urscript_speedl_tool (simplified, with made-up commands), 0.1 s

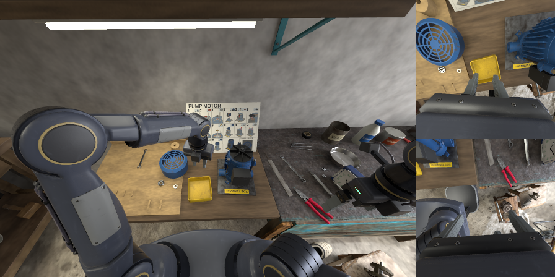R 373 404 133, 0 100 0, 100 0 3, 104. L -38 534 354, 0 100 0, 97 0 -24, 33. Base. Camera 1575, 0 73 69, 100 0 0

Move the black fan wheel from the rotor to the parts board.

right: speedl(in_tool([0.000, 0.000, 0.000, 0.00, 0.00, 0.00]), a=5)
right: rq_move(14)
left: speedl(in_tool([0.087, 0.162, -0.133, -0.06, 0.00, 0.37]), a=5)
left: rq_move(179)
set_base([0.000, 0.000, 0.00])
